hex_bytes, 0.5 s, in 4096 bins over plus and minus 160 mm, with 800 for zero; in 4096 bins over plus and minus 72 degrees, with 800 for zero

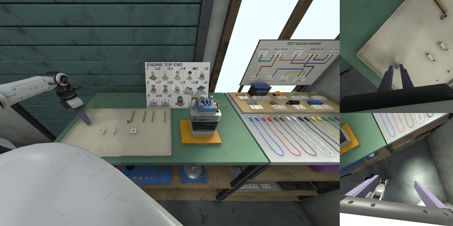R 438 209 25, 0 100 0, 83 0 -56, 128. L -483 474 458, 0 100 0, 81 0 -58, 24. Base. Head 34 42. Camera 508, 0 67 74, 100 0 0

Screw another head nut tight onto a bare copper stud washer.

8008008008008008000007FA80587E800800800CF7800800800800800
